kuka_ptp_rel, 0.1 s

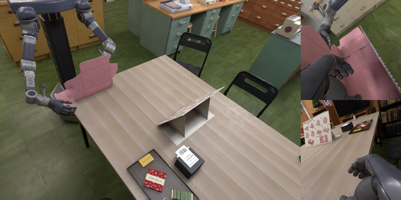R joints 33 54 -32 33 95 -62 -21, 687 -243 52, 6 85 -52, 100 -1 10, 54, tips 15 12 124, 21 81 126, 4 81 125, -12 82 121, -28 84 109. L joints 14 58 -43 67 68 -89 -51, 550 30 87, -1 0 -100, -10 99 0, 50, tips 15 -15 124, 21 -79 125, 4 -80 125, -13 -80 121, -27 -82 110. Torso joints 465. Base. Camera 1569 -466 992, -47 52 -71, 66 74 11

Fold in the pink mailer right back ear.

R: PTP_REL {A1 -0.87, A2 -0.22, A3 -2.39, A4 1.18, A5 -0.15, A6 1.43, A7 3.48}
R: GRIP(54.0)
L: PTP_REL {A1 0.40, A2 -1.69, A3 -1.44, A4 -0.49, A5 -0.76, A6 2.67, A7 -0.37}
L: GRIP(49.9)
